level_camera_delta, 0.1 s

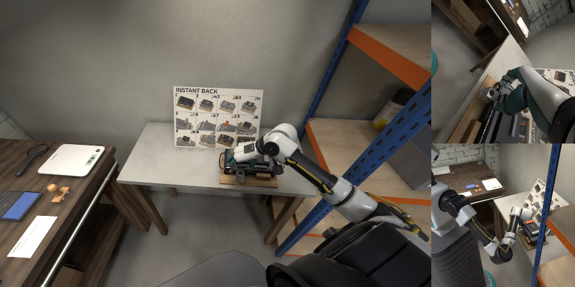R 102 578 431, 1 98 20, -100 -1 6, 42, tips 15 18 124, 24 75 125, 6 75 125, -10 40 63, -22 39 57. Base. Head -26 46. Camera 1537, 0 72 70, 100 0 0

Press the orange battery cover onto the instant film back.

R500492500500500500499t500500500i500500500m500500500r500500502l500500502 B500500500
